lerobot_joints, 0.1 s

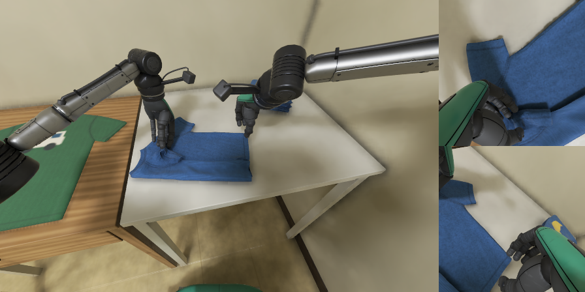R joints 133 39 -120 114 71 -54 71, 543 -71 92, -1 0 -100, 98 22 -1, 34, tips 15 22 124, 21 72 126, 4 72 126, -13 72 122, -28 75 110. L joints 83 32 -63 77 75 -108 38, 529 163 40, -71 3 -70, -70 3 71, 25, tips 15 -27 125, 21 -67 125, 4 -66 125, -12 -65 121, -28 -67 109. Torso joints 165. Base. Head 0 34. Camera 186 0 405, 67 0 -74, 0 -100 0
{"right_j1.pos": 132.7, "right_j2.pos": 38.8, "right_j3.pos": -120.2, "right_j4.pos": 114.0, "right_j5.pos": 71.1, "right_j6.pos": -54.2, "right_j7.pos": 70.8, "right_grip.pos": 36, "right_thumb_x.pos": 15.2, "right_thumb_y.pos": 22.3, "right_thumb_z.pos": 124.5, "right_index_x.pos": 21.0, "right_index_y.pos": 71.6, "right_index_z.pos": 125.7, "right_middle_x.pos": 4.2, "right_middle_y.pos": 71.7, "right_middle_z.pos": 125.7, "right_ring_x.pos": -12.5, "right_ring_y.pos": 72.1, "right_ring_z.pos": 121.8, "right_little_x.pos": -27.9, "right_little_y.pos": 74.5, "right_little_z.pos": 109.6, "left_j1.pos": 83.4, "left_j2.pos": 32.5, "left_j3.pos": -63.5, "left_j4.pos": 77.1, "left_j5.pos": 75.0, "left_j6.pos": -107.8, "left_j7.pos": 37.6, "left_grip.pos": 26, "left_thumb_x.pos": 14.9, "left_thumb_y.pos": -26.8, "left_thumb_z.pos": 124.6, "left_index_x.pos": 21.2, "left_index_y.pos": -67.0, "left_index_z.pos": 125.5, "left_middle_x.pos": 3.7, "left_middle_y.pos": -66.0, "left_middle_z.pos": 125.0, "left_ring_x.pos": -12.4, "left_ring_y.pos": -65.5, "left_ring_z.pos": 121.4, "left_little_x.pos": -27.7, "left_little_y.pos": -67.4, "left_little_z.pos": 109.4, "t1.pos": 165.4, "forward.pos": 0.0, "left.pos": 0.0, "turn_left.pos": 0.0, "pan.pos": 0.0, "tilt.pos": 34.5}

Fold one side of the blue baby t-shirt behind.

{"right_j1.pos": 132.7, "right_j2.pos": 38.8, "right_j3.pos": -120.2, "right_j4.pos": 114.0, "right_j5.pos": 71.1, "right_j6.pos": -54.3, "right_j7.pos": 70.8, "right_grip.pos": 36, "right_thumb_x.pos": 15.4, "right_thumb_y.pos": 22.5, "right_thumb_z.pos": 124.5, "right_index_x.pos": 20.9, "right_index_y.pos": 71.2, "right_index_z.pos": 125.7, "right_middle_x.pos": 4.3, "right_middle_y.pos": 71.2, "right_middle_z.pos": 125.7, "right_ring_x.pos": -12.5, "right_ring_y.pos": 71.9, "right_ring_z.pos": 121.8, "right_little_x.pos": -27.8, "right_little_y.pos": 74.1, "right_little_z.pos": 109.6, "left_j1.pos": 83.6, "left_j2.pos": 32.4, "left_j3.pos": -63.5, "left_j4.pos": 76.9, "left_j5.pos": 74.7, "left_j6.pos": -107.5, "left_j7.pos": 37.5, "left_grip.pos": 27, "left_thumb_x.pos": 14.9, "left_thumb_y.pos": -25.8, "left_thumb_z.pos": 124.6, "left_index_x.pos": 21.3, "left_index_y.pos": -67.5, "left_index_z.pos": 124.9, "left_middle_x.pos": 3.7, "left_middle_y.pos": -68.0, "left_middle_z.pos": 125.0, "left_ring_x.pos": -12.4, "left_ring_y.pos": -68.5, "left_ring_z.pos": 121.4, "left_little_x.pos": -27.7, "left_little_y.pos": -70.4, "left_little_z.pos": 109.4, "t1.pos": 165.4, "forward.pos": 0.0, "left.pos": 0.0, "turn_left.pos": 0.0, "pan.pos": -0.1, "tilt.pos": 34.5}
